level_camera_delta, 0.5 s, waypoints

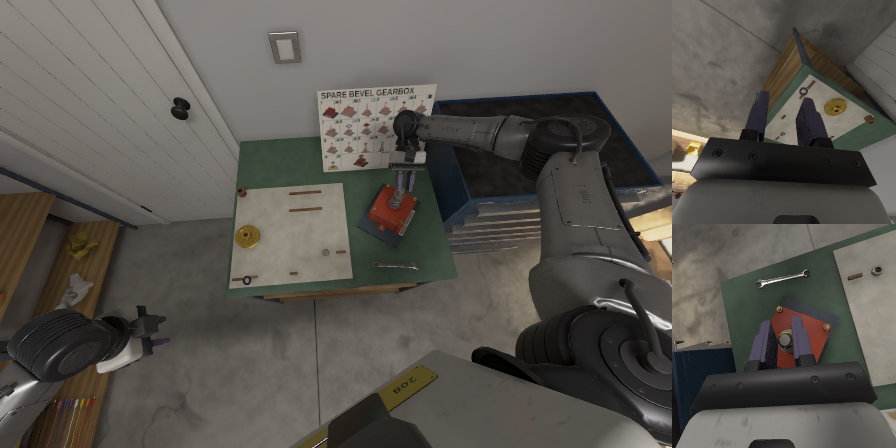R 207 592 362, 0 66 -75, -100 2 2, 21. L -385 530 -38, 0 100 0, -44 0 90, 36. Base. Head -28 68. Camera 1628, 0 93 37, 100 0 0

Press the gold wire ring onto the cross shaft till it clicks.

R500530500500500500510 L500500500 B500500500 E501500
